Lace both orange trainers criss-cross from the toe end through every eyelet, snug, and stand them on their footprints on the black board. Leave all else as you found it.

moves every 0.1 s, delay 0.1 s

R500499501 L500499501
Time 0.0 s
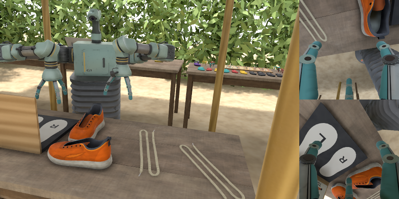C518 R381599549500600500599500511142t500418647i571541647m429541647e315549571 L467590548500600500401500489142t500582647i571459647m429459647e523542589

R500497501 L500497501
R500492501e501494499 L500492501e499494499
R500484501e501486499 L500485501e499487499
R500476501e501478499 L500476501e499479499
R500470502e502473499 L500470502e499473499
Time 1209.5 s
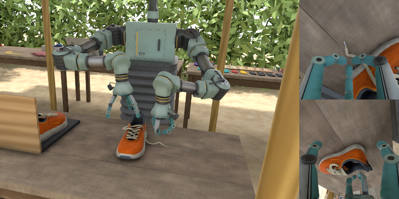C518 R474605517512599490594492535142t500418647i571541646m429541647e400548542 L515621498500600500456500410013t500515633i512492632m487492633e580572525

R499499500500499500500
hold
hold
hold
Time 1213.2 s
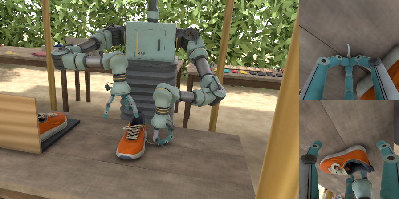C518 R472604516512599490593493537142t500418647i571541646m429541647e399548542 L516634500500600500446500416000t500506634i506496634m493495635e579581532

L500455494500473500500
L500444490500471500500
L499436486500470500500
L499432484500470500500
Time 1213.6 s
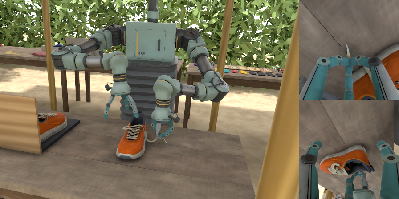C518 R472604516512599490593493537142t500418647i571541646m429541647e399548542 L516623498500600500469500405000t500506634i506496634m493495635e581573526

L499430482501470500500e498442472
L499430482501470500500e497441476
L499430482501470500500e496441480
R500501501 L499431483500471500500
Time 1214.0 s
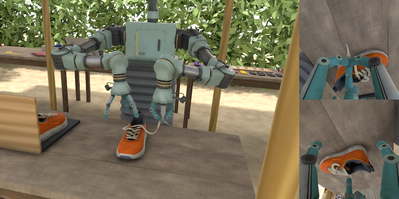C518 R472604516512599490593493537142t500418647i571541646m429541647e399548542 L516600492500600500503500400000t500506634i506496634m493495635e581553516

R500514502 L500437484500471500500
R500527502e503526508 L500447487500471500500
R500533502 L500463492500470500500
R500529501 L500478496501470500500
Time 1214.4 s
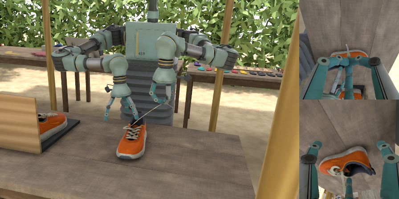C518 R472608516512599490593493537142t500418647i571541646m429541647e399551543 L515579486500600500537500407000t500506634i506496634m493495635e580533511

R500524501 L501490499501471500500
R501522501 L501494500500471500500
R501522501 L501496501500471500500
R500521501 L501496501500470500500
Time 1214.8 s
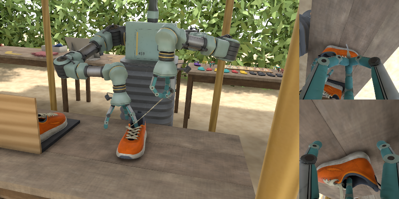C518 R472618516512599490592493537142t500418647i571541646m429542647e400559546 L515573485500600501566501425000t500506634i506496634m493495635e580525511

R500517501 L501497501500470500500
R500511501m500499500 L501497500500470500500
R500506501 L501497500500471500500e499493500
R500503501 L501496500500471500500
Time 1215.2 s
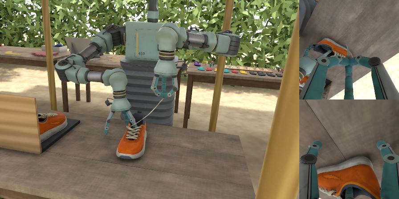C518 R472624516512599490592493537142t500418647i571541646m429542647e400564548 L516572485500600500588500453000t500506634i506496634m493495635e581520511

Rm500498500 L501496501500471500500
R500501501 L501495501500471500500
R500501501 L501496501500470500500
R500502501 L501496501500472500500
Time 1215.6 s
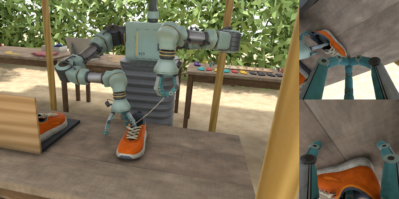C518 R472625516512599490592493537142t500418647i571541646m429542646e400564549 L516572485500600500599500485000t500506634i506496634m493495635e581517512

L501497501500480500500
R500502500
R500502500m502498501 Li493505494
hold
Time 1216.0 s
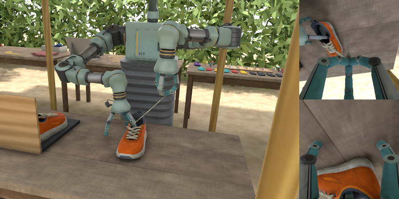C518 R472626516512599490592492538142t500418647i571541646m428542646e400565549 L516571485500600500599500511000t500506634i506496634m493495635e581514512

R500502501m502497502
hold
Rm503496502
hold
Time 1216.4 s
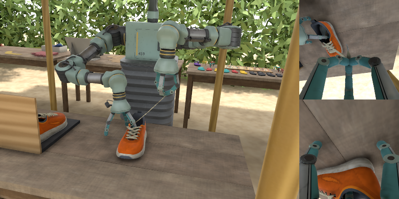C518 R472626516513599489592492538142t500418647i571541646m428542646e400565549 L516571485500600500599500511000t500506634i506496634m493495635e581514512

hold
Rm503496502
hold
L500500501
Rm504496502
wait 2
Rm504495503
hold
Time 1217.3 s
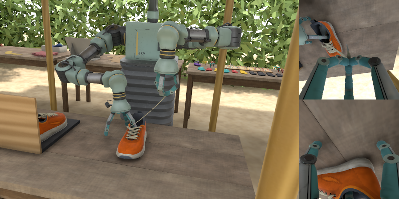C518 R472626516513599489592492538142t500418647i571541646m428541646e400565549 L516571485500600500599500511000t500506634i506496634m493495635e581514512

Lt500492494i492505493m510506492
L501497501t500491493i490507491m512508490
L503496500i489507491
Rm505495502 L504495500
L504495499
L503495499
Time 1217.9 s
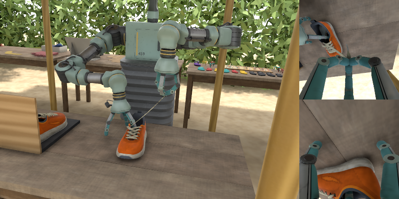C518 R473626516513598489592492538142t500418647i571541646m428541647e400565549 L517570484500600500599500511000t500506634i506496634m493495635e582513512

L503494499
L503494500
L503494500
L503495500
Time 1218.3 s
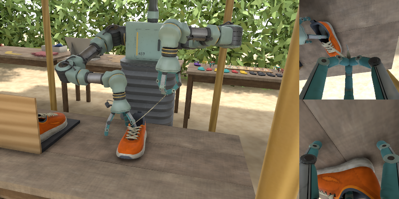C518 R473626516513599489592492538142t500418647i571541646m429541646e400565549 L518569484500600500599500511000t500506634i506496634m493495635e582513512

Rm505495503 L504495500
L504494500
L504494499
L503494499
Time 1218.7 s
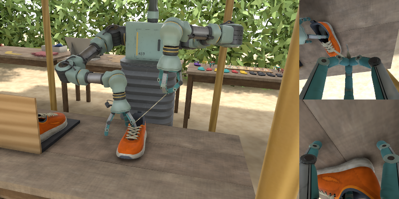C518 R473626516513599489592492538142t500418647i571541646m428541646e400565549 L519568483500600500599500511000t500506634i506496634m493495635e583512513

L503495499
L504495500
R500499501500500500500 L500500501
Rm506495503
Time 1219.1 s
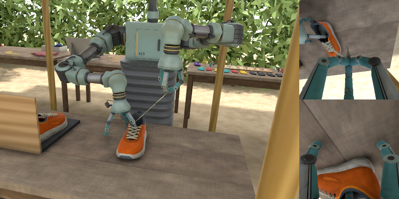C518 R472626516513598489592492538142t500418647i571541646m428541646e400565549 L520566483500600500599500511000t500506634i506496634m494495635e584511513

Rm507494503
hold
hold
Rm506496502
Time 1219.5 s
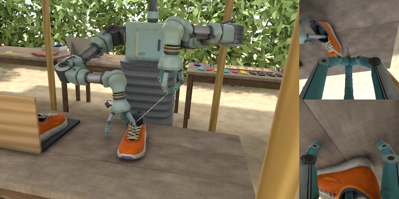C518 R473626516514598488592491538142t500418647i571541646m429540647e400565550 L520567483500600500599500511000t500506634i506496634m494495635e584511513

R499497501
R499485501
R499471501 L497498503
R500459501m504498502 L485494513
R501455501 L470491524
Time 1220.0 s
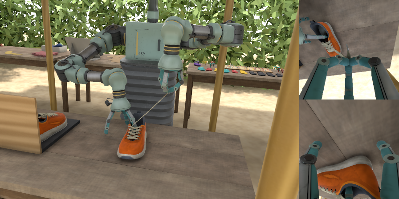C518 R472622516514598489592492538142t500418647i571541646m432538648e399563548 L520567483500600500599500511000t500506634i506496634m494495635e584511513

R500454502m501500501 L459488532
R498455501m498502499 L454487535
R487465501m496503498 L454486536
R476477500501500501500m496503498 L455488536
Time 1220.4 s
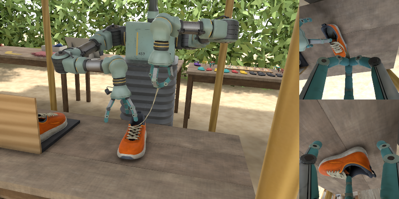C518 R472607516513598489592492538142t500418647i571541646m433538649e398551544 L508564492500600500599500511000t500506634i506496634m494495635e576506512

R468489500 L459498536
R467495500 L464509535
R470499500e481503518 L471524534
R474502500501501501500 L478533530500499500500e478524493
